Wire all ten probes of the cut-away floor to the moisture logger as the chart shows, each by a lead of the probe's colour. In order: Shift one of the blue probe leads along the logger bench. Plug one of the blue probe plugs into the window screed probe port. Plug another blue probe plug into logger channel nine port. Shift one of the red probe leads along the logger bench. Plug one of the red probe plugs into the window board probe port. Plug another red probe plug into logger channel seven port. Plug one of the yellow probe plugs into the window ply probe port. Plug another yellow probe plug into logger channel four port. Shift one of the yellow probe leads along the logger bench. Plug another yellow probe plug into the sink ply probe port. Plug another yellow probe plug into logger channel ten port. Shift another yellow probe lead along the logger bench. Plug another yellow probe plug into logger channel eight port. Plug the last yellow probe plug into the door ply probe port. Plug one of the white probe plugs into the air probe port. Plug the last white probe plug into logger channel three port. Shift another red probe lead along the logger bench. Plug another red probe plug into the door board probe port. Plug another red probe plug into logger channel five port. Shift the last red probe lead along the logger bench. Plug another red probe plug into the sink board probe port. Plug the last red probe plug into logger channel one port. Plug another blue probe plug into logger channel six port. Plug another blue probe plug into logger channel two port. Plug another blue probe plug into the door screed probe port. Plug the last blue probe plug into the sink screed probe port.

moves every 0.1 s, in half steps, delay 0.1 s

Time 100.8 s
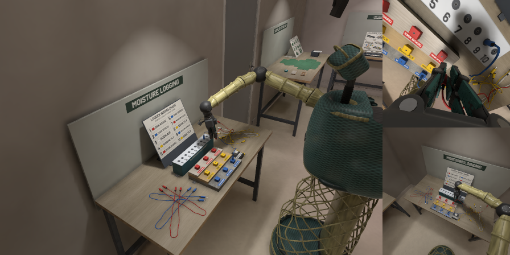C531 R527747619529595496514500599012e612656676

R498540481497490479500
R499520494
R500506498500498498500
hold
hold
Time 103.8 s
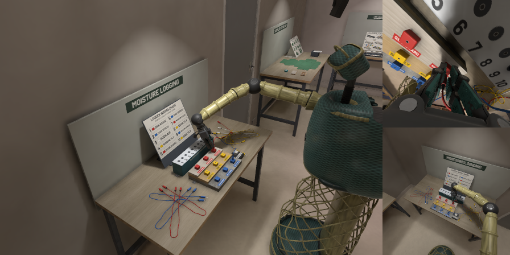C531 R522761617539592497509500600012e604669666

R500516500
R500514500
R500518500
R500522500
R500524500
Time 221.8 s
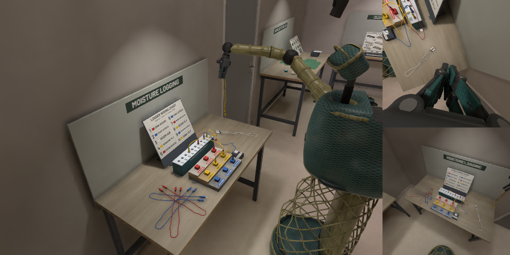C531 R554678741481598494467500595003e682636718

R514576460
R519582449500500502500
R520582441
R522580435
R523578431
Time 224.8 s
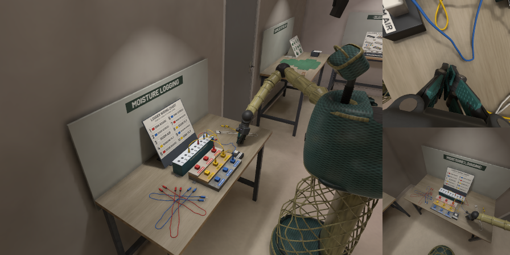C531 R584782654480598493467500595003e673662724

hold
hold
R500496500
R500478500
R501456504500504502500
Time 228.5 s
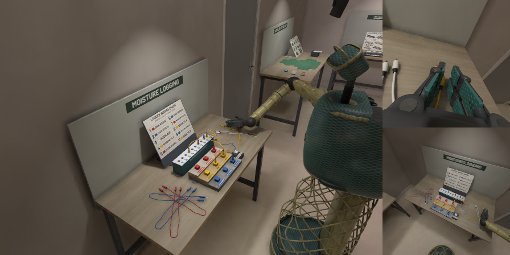C531 R570782726432537563568501573017e702695732

R498514500
R500508500
hold
R500504500
R500504500500500498483
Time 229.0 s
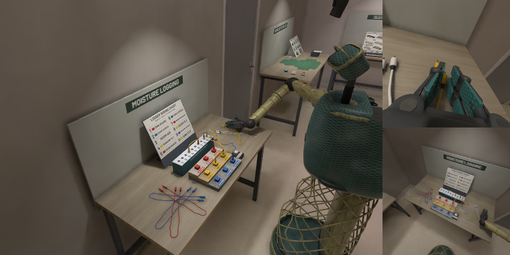C531 R570783726432537563568501573017e701696732

hold
R500502500
hold
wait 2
R500478498e512500501
R499452498e520488503
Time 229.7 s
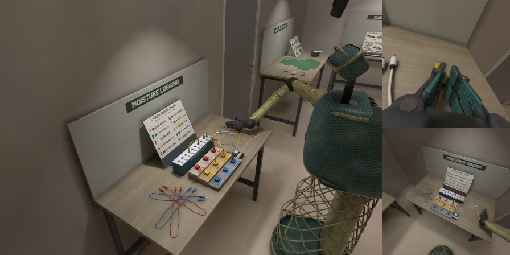C531 R570783725432537563568500573012e702696732

R496422493497496497500
R493400488495490495500
R489392485494488492500
R485392484492488490500
R484394482491488487500
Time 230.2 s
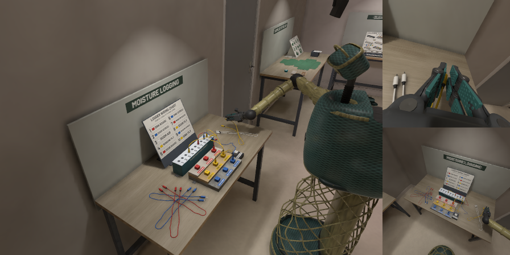C531 R568759723430543557563500578012e711684733

R481396477489488485500
R476402465488488483500
R466410455488488483500
R455422440488490481500
R448436428487490478500e430446485
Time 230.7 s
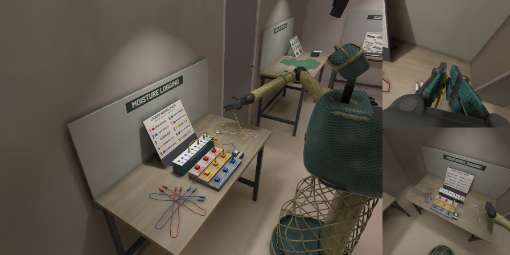C531 R561733714432559543554500584012e707669732

R443452420487490476500e416448480
R440464417486490474500e406446473
R437474413486490472500e397448467
R437484411484492471500e392458461
R437490411485492470500e388462454
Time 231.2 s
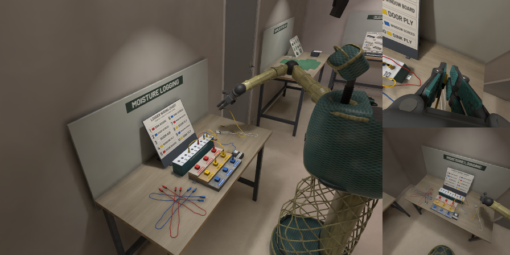C531 R545723693445578529546500589012e681656725

R437496411485492468500e385470447
R437502411486494466500e384482443
R437508413484494465500
R436512415484494463500
R439520413484494463500
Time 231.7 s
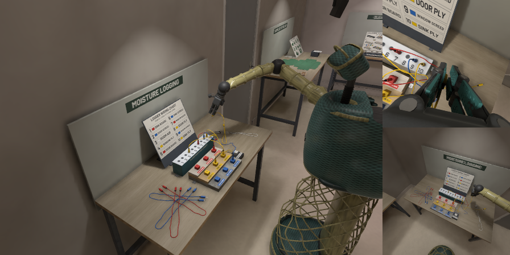C531 R527723669472595512541500591012e648651708

R439524413485496461500
R442534418485496459500
R445546423485496459500
R450558428483496459500
R460566443485496461500
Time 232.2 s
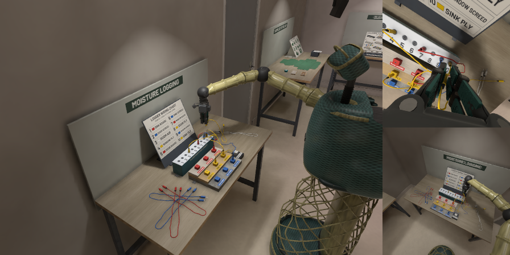C531 R510733647510599496537500593012e616662682

R471570460488498466500
R483558475492498473500
R493544486495498480500
R499522496
hold
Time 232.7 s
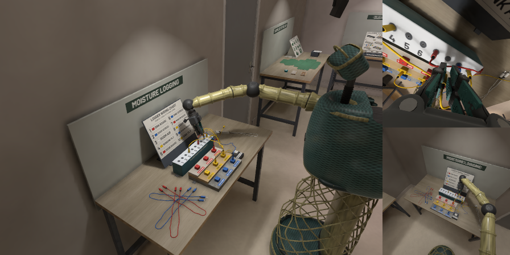C531 R504748639536592486535500594012e602677664

hold
R500500498500500500500
hold
hold
hold
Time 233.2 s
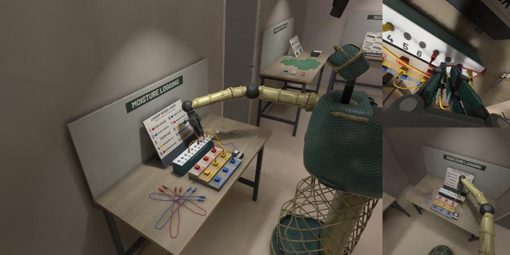C531 R504748639536592487535500594012e601677664

hold
hold
R491506502
R484514506
R480520505
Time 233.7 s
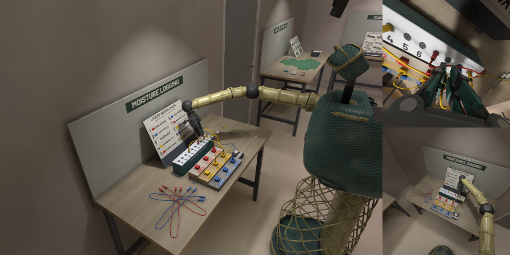C531 R503749639536592486535500594012e600679661

R480522505500500500500
R489522502
R498520500
R500514500
R500510500
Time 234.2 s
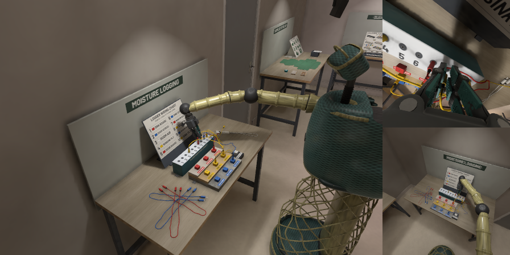C531 R500754640537592486535500594012e598683657

R500508500
R500506500
hold
hold
R500504500
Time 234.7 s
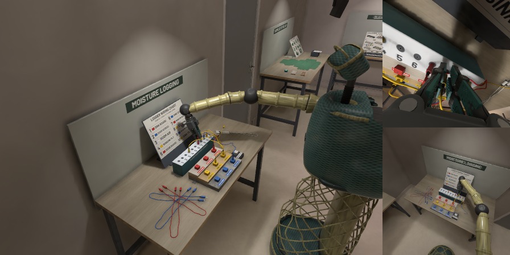C531 R500756640536592486535500594012e598684656

hold
hold
hold
R502506500
R502512500
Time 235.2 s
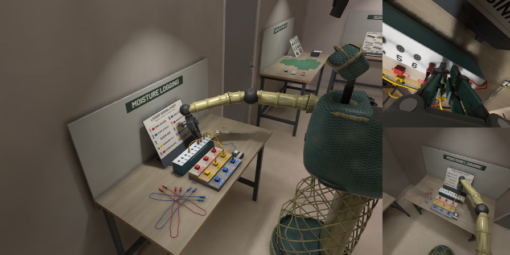C531 R500756640536592486535501594012e598684657

R502516500
R500518500
R500516500
R500520500
R500522500
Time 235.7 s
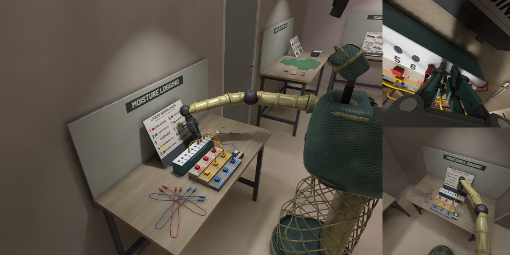C531 R500758640537592486535501594012e597686655

R500526500
hold
hold
hold
hold
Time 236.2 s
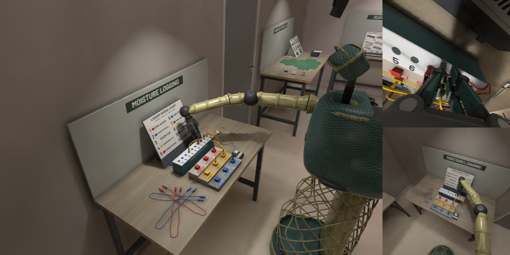C531 R500759640537592486535500594012e597687655

hold
hold
R500508500
R500500500
R500498500
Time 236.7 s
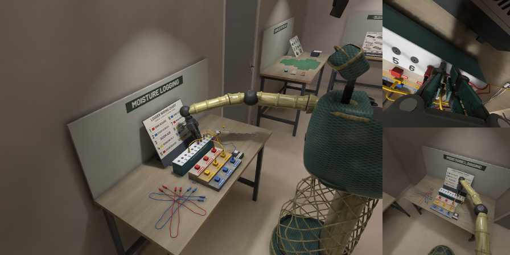C531 R500759640537592486535500594012e597686656

R500498500500500500515
hold
R500498500
hold
R500496500
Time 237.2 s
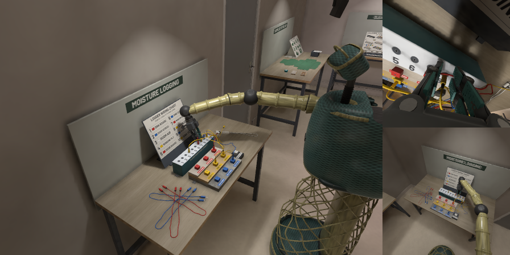C531 R500759640537592486535500594027e597686656

R495478503
R493456504503500503500
R493436504511494513500
R497428505521488524500
R502432507529484532500
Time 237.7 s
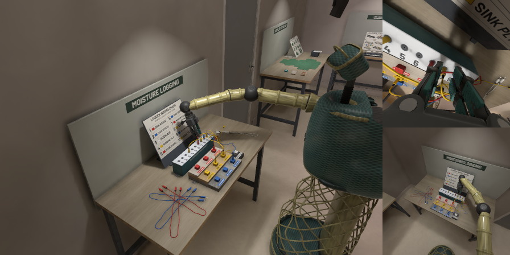C531 R498746642529596496531495595027e600675661

R507442504532480537525
R508446502532476537500
R512450503533474535500e545424544
R516454504533472533500
R518458509532468530500
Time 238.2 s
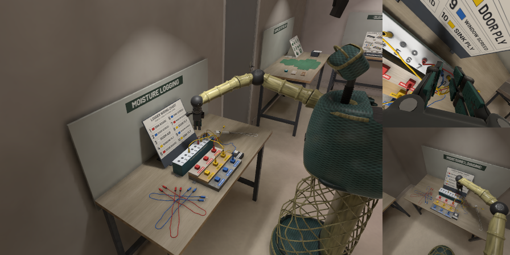C531 R501732643493595530513471595039e613651674

R522464511532466528500
R527472515532464528500
R529478517531462526500
R530482520532462522500
R532488522532462520500
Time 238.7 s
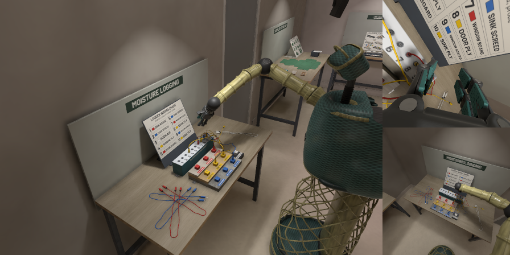C531 R508725647456576548492444582052e626636682

R532492522530460520500
R531496524531458518500
R533498526531458516500e552494548
R533500526532456514500
R532500528530456511500
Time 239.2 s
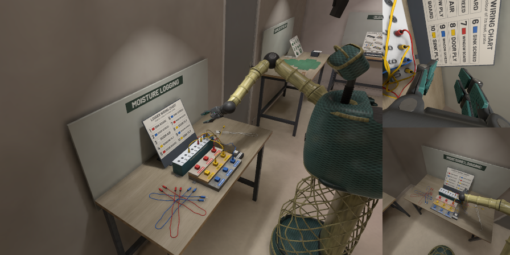C531 R518724654427553543474420555052e641632694

R532500530531456509500
R533504533531454509500
R533506535531454508500
R532504537530454505500
R530504536530454503500
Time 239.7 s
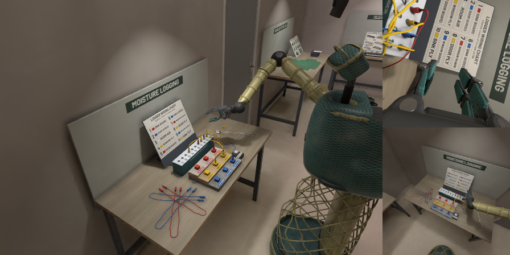C531 R527724662410538520465408515052e660634708

R530506536530454503500
R530506538531454501500
R529504542531454499500
R529502542532454497500
R526502543530454495500
